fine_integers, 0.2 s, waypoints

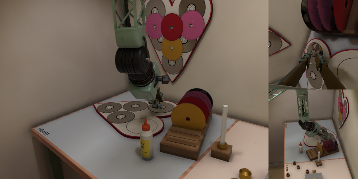R 868 204 51, 67 25 -70, -66 -24 -71, 20. Camera 192 -330 411, 67 67 -32, 69 -72 -6
86847,20423,5120,-19906,13887,-5816,2001

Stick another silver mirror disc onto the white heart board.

90555,21823,4820,-19925,13896,-5826,2000
